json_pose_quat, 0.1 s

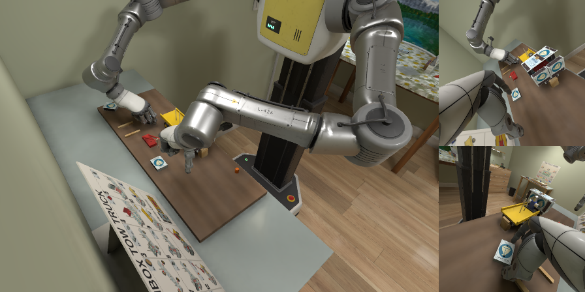R 565 -234 885, -23 -11 -97, -46 89 1, 39, tips 12 12 134, 16 89 135, 7 47 80, -11 43 71. L 620 96 986, 0 0 -100, -2 100 0, 52, tips 11 -4 134, 16 -98 136, 7 -47 80, -11 -44 71. Base. Camera 879 525 1535, -49 -51 -70, -77 64 7
{"right": {"position": [0.565, -0.234, 0.885], "rotation": [0.128, 0.236, -0.963, 0.027], "gripper": 0.039, "thumb": [0.012, 0.012, 0.134], "index": [0.016, 0.089, 0.135], "middle": [0.007, 0.047, 0.080], "ring": [-0.011, 0.043, 0.071]}, "left": {"position": [0.620, 0.096, 0.986], "rotation": [0.001, -0.008, 1.000, -0.002], "gripper": 0.052, "thumb": [0.011, -0.004, 0.134], "index": [0.016, -0.098, 0.136], "middle": [0.007, -0.047, 0.080], "ring": [-0.011, -0.044, 0.071]}, "base": [0.000, 0.000, 0.000]}

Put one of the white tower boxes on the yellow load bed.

{"right": {"position": [0.564, -0.234, 0.884], "gripper": 0.035, "thumb": [0.013, 0.017, 0.134], "index": [0.016, 0.086, 0.135], "ring": [-0.011, 0.044, 0.071]}, "left": {"position": [0.622, 0.088, 0.989], "rotation": [-0.008, -0.008, 1.000, -0.002], "index": [0.016, -0.097, 0.136], "middle": [0.007, -0.047, 0.079]}}
